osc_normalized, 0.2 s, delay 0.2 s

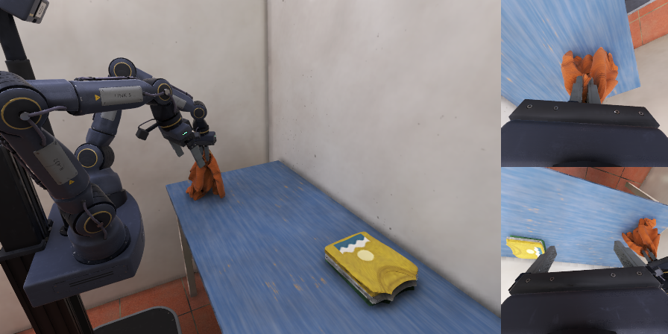R 357 -144 391, 32 12 -94, -33 94 1, 110. L 493 229 223, 5 5 -100, -85 53 -2, 7. Base. Camera 210 -984 731, 35 84 -42, 92 -40 -4

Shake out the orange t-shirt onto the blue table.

[-0.012, -0.016, -0.012, 0.054, -0.136, 0.111, -1.00, 0.019, -0.023, 0.249, 0.076, -0.080, -0.191, 0.87, 0.000, 0.000, 0.000]
